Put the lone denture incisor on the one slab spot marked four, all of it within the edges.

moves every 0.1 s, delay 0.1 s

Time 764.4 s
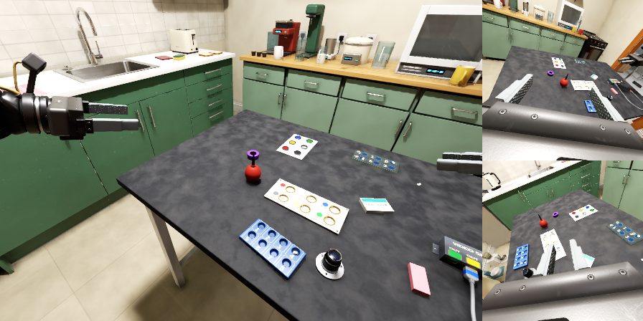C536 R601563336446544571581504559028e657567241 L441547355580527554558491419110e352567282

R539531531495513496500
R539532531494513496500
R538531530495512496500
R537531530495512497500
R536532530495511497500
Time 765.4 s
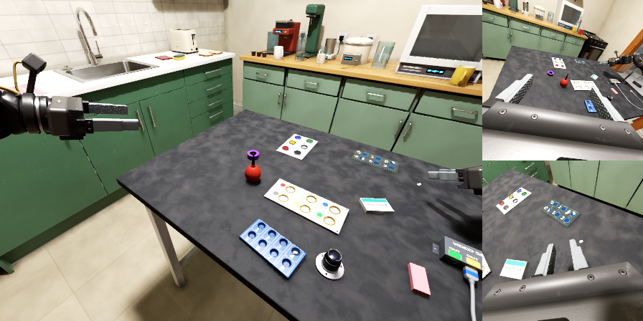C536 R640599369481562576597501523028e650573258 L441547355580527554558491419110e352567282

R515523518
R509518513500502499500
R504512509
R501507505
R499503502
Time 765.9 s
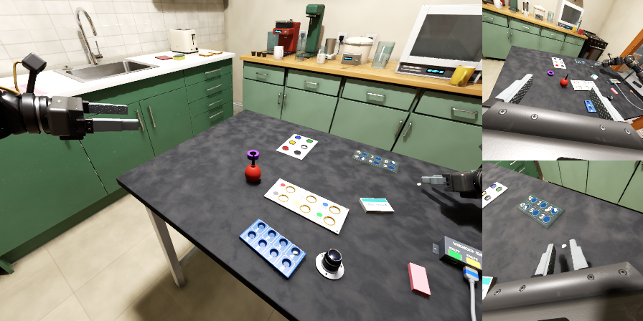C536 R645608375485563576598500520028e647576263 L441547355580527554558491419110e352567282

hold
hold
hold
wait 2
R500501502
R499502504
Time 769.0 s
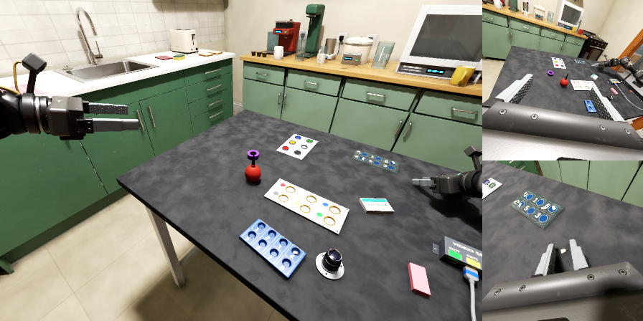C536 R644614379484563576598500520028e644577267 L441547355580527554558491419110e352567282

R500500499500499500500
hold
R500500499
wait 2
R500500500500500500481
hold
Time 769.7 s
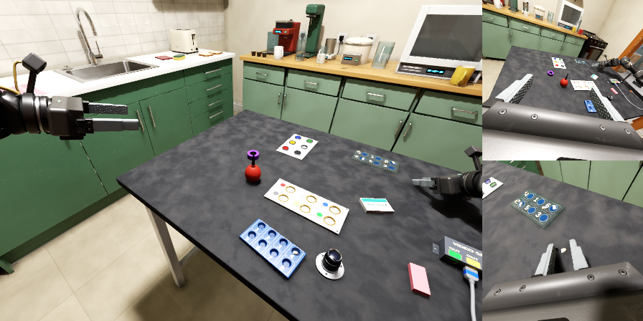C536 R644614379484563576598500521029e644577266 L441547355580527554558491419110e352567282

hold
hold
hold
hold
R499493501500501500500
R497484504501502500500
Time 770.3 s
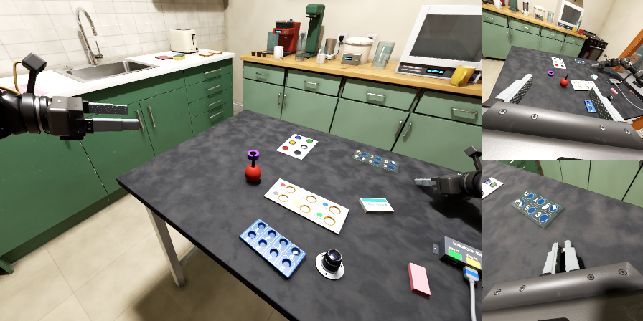C536 R644613379484563576598500521011e644577267 L441547355580527554558491419110e352567282

R490477512501504500500
R481477520501507500500
R473480530502510500500
R468485537503512500500
R466492540503514500500
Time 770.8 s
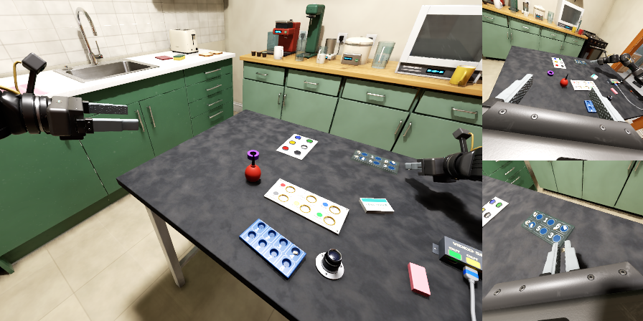C536 R633602391495560579600500507011e638575276 L441547355580527554558491419110e352567282

R466498540503514500500
R470504537502512500500
R475507533502510500500
R482510525502507500500
R489512517501504500500
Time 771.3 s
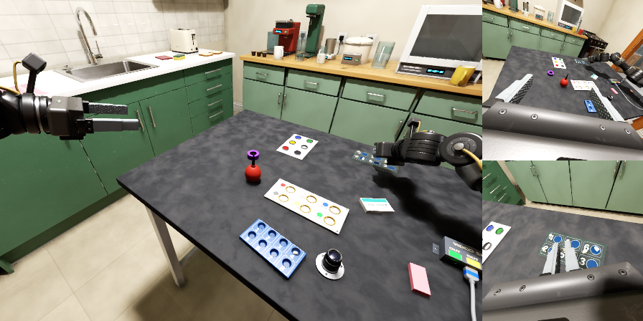C536 R619604409510558581599500488011e622576291 L441547355580527554558491419110e352567282

R495510510
R499507506
hold
R500501500
hold
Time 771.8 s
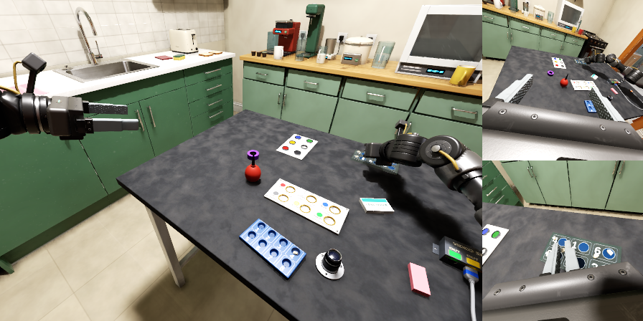C536 R617607412511557581599501486011e619576293 L441547355580527554558491419110e352567282

hold
hold
R501500501
R501501503
R500501505
R500502506500500499500
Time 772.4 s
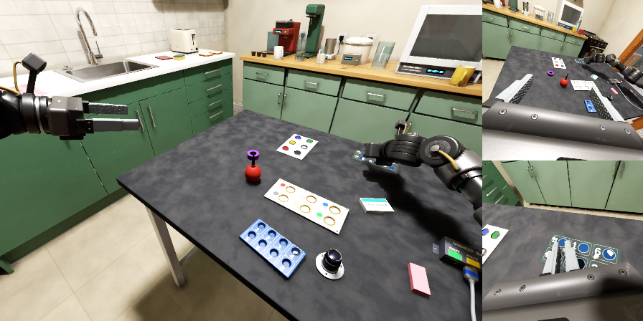C536 R618608413511557581599500486011e618576294 L441547355580527554558491419110e352567282

R500501506
R501501506
R501502505
R501502505
R500502505
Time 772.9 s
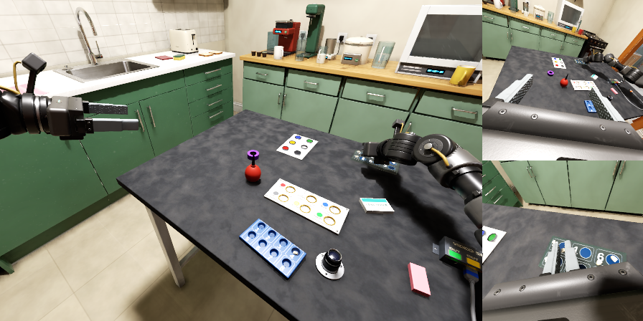C536 R618609416511557581599500486011e614575297 L441547355580527554558491419110e352567282

R501502505
R501503505
R500503505
R500503503
R501503501
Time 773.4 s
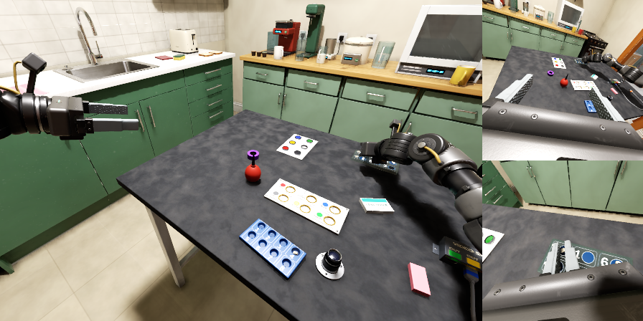C536 R618610419512557581599500486011e611573299 L441547355580527554558491419110e352567282

hold
R500502500
R500502500
R500500500
hold
hold
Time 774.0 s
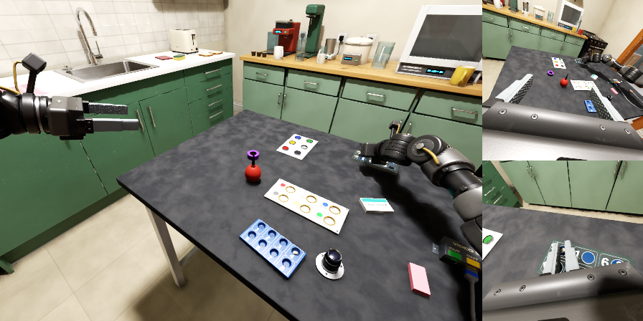C536 R618611419512557581599500486011e610574299 L441547355580527554558491419110e352567282

hold
hold
hold
R500500500500500500513
hold
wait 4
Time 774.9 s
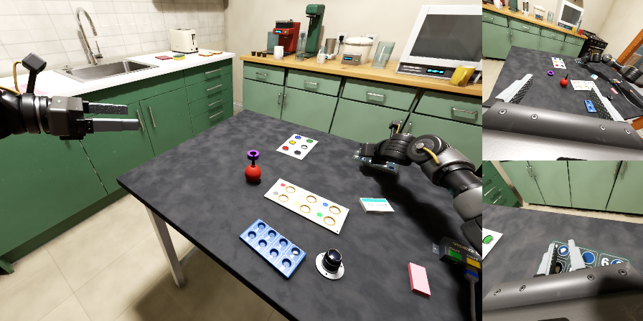C536 R618611419512557581599500486024e610574299 L441547355580527554558491419110e352567282

hold
R500497498
R500493497
R499487493
R498480487
R497475480
R497473473
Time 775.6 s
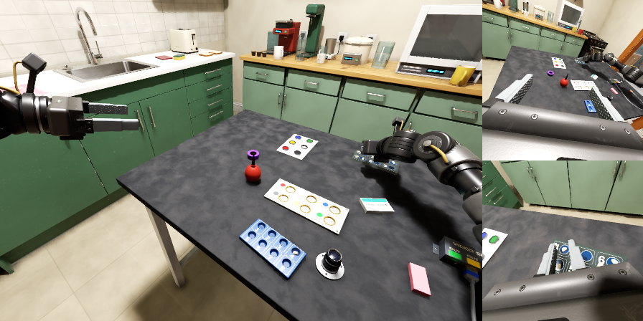C536 R617603413512557581599499486024e618573295 L441547355580527554558491419110e352567282

R496475470
R496480471
R497486478
R498492485
R499496492
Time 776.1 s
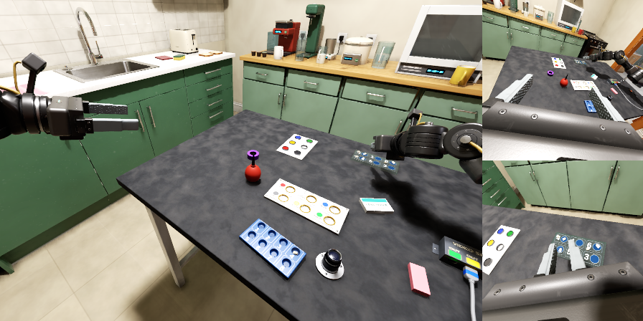C536 R616594401512557581599499486024e627574287 L441547355580527554558491419110e352567282

hold
hold
hold
hold
hold
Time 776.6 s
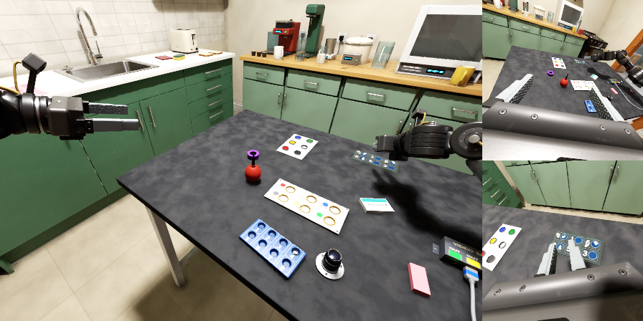C536 R616593400512557581599500486024e628574287 L441547355580527554558491419110e352567282

hold
hold
hold
hold
hold
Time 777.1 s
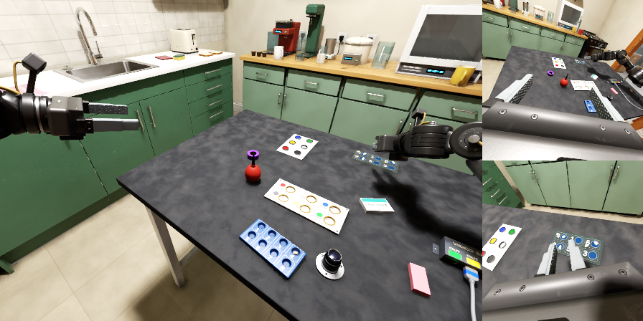C536 R616593400512557581599500486024e628574287 L441547355580527554558491419110e352567282

done
